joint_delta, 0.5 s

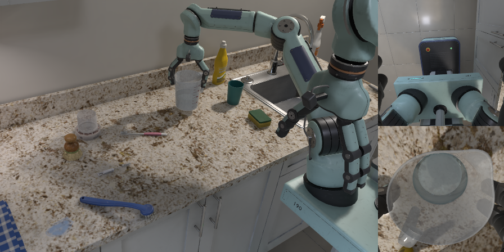R joints -62 -40 -101 68 -85 102 -37, 167 -862 146, -1 0 -100, 70 -71 0, 107, tips 0 -67 176, 15 63 178, -15 63 178. L joints -48 26 -2 64 -61 130 87, 449 -35 454, 0 0 -100, 0 -100 0, 152, tips 0 92 177, 15 -91 178, -15 -91 178. Torso joints 540. Camera 1007 270 897, -50 -65 -57, -82 56 8

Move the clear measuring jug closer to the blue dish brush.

R659552642745564408670485t500519500i500483500m500483500 L500499500501500499501500
